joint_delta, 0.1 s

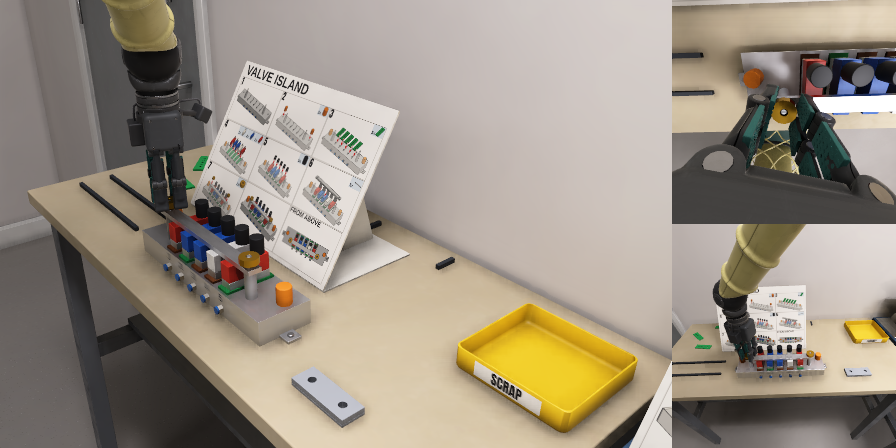R joints 138 13 40 116 -50 -47 75, 614 0 119, 0 0 -100, -17 -98 0, 26. Torso joints 605. Camera 322 -997 570, 47 76 -45, 85 -52 0

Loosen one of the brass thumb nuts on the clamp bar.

R465541544499442458270474
